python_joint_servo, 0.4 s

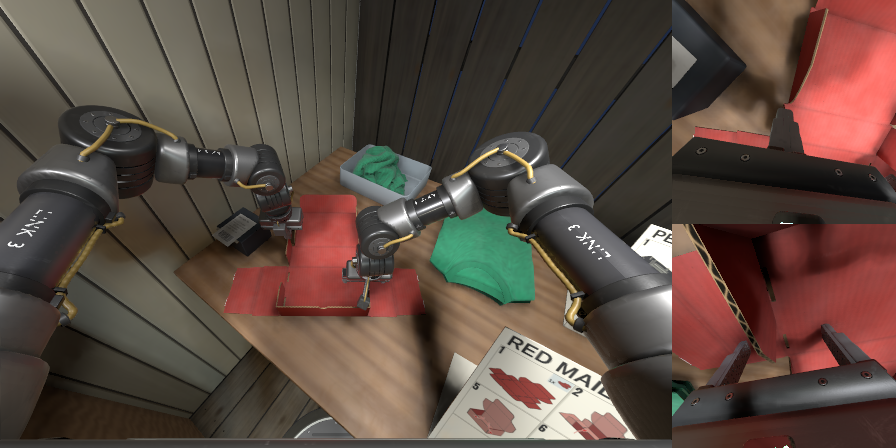R joints 89 5 -125 101 -57 -26 5, 501 -83 17, 31 0 -95, 0 100 0, 99. L joints 94 13 -122 81 -55 -3 -21, 620 147 77, 22 0 -98, -1 -100 0, 0. Torso joints 848. Base. Head 0 48. Camera 127 0 663, 68 0 -74, 0 -100 0
right.servo_j([1.545, 0.094, -2.187, 1.770, -0.992, -0.458, 0.080])
right.gripper.move(0.099)
left.servo_j([1.649, 0.227, -2.132, 1.414, -0.961, -0.051, -0.373])
left.gripper.move(0.000)
torso.move(0.848)
base.move(0.000, 0.000, 0.000)
head.move(0.000, 0.831)

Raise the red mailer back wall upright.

right.servo_j([1.529, 0.078, -2.198, 1.736, -0.996, -0.449, 0.075])
right.gripper.move(0.100)
left.servo_j([1.683, 0.307, -2.136, 1.834, -0.984, -0.481, -0.115])
left.gripper.move(0.001)
torso.move(0.847)
base.move(0.000, 0.000, 0.001)
